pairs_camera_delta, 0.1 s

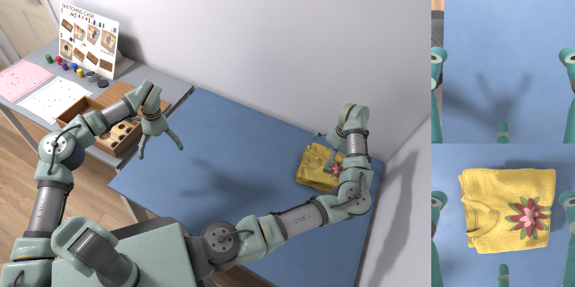R 446 32 1083, 5 49 87, 58 69 -42, 142, tips 0 -82 146, 71 41 147, -71 41 147. L -207 -2 1025, -2 61 79, -29 -76 58, 142, tips 0 82 146, 71 -41 146, -71 -41 146. Base. Camera 1016, 1 -61 -79

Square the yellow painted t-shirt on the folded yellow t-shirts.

R: position x=-1 y=+14 z=+10 rotation rx=-3.1 ry=+3.4 rz=+7.8 thumb thumb_x=+0 thumb_y=+0 thumb_z=+0 index index_x=+0 index_y=+0 index_z=+0 middle middle_x=-1 middle_y=+0 middle_z=+0 | L: rotation rx=+0.0 ry=+0.0 rz=-0.2 thumb thumb_x=+0 thumb_y=+0 thumb_z=+0 index index_x=+0 index_y=+0 index_z=+0 middle middle_x=+0 middle_y=+0 middle_z=+0 | base forward=+0 left=+0 turn_left=+0.0
